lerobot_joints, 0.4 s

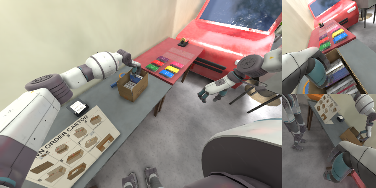R joints 7 124 -39 123 -38 30 94, 347 -529 271, -7 -24 -97, 36 90 -25, 37, tips 21 29 153, 29 86 154, 6 86 154. L joints 82 13 -85 67 69 -51 10, 800 -149 180, -6 2 -100, -68 73 6, 25, tips 22 -38 152, 30 -82 154, 6 -83 154. Torso joints 556. Base. Head -14 52. Camera 119 -19 769, 60 -15 -78, -25 -97 0
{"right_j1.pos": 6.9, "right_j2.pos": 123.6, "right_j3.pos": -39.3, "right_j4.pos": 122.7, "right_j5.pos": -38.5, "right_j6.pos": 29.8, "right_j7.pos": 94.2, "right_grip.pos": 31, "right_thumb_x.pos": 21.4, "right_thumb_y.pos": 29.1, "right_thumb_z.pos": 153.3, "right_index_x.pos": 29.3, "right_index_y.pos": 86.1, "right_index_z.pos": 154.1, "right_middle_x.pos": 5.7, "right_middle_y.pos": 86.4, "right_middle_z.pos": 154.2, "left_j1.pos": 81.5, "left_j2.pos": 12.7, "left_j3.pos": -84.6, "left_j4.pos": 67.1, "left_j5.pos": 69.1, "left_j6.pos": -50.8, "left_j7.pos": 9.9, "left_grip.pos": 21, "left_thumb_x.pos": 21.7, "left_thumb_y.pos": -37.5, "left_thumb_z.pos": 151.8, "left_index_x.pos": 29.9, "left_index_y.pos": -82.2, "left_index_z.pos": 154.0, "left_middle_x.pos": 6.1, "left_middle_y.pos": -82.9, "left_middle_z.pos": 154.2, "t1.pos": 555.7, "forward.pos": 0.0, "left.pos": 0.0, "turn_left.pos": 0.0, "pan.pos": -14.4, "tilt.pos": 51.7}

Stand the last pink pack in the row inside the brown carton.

{"right_j1.pos": 6.9, "right_j2.pos": 123.6, "right_j3.pos": -39.4, "right_j4.pos": 122.7, "right_j5.pos": -38.5, "right_j6.pos": 29.8, "right_j7.pos": 94.2, "right_grip.pos": 31, "right_thumb_x.pos": 21.7, "right_thumb_y.pos": 29.4, "right_thumb_z.pos": 153.3, "right_index_x.pos": 29.3, "right_index_y.pos": 86.2, "right_index_z.pos": 154.1, "right_middle_x.pos": 5.7, "right_middle_y.pos": 86.5, "right_middle_z.pos": 154.1, "left_j1.pos": 78.8, "left_j2.pos": 11.1, "left_j3.pos": -85.7, "left_j4.pos": 63.2, "left_j5.pos": 68.4, "left_j6.pos": -48.0, "left_j7.pos": 7.9, "left_grip.pos": 8, "left_thumb_x.pos": 22.9, "left_thumb_y.pos": -55.3, "left_thumb_z.pos": 146.5, "left_index_x.pos": 29.7, "left_index_y.pos": -69.9, "left_index_z.pos": 150.6, "left_middle_x.pos": 6.2, "left_middle_y.pos": -75.8, "left_middle_z.pos": 151.7, "t1.pos": 556.0, "forward.pos": 0.1, "left.pos": -0.1, "turn_left.pos": 0.0, "pan.pos": -14.5, "tilt.pos": 51.7}
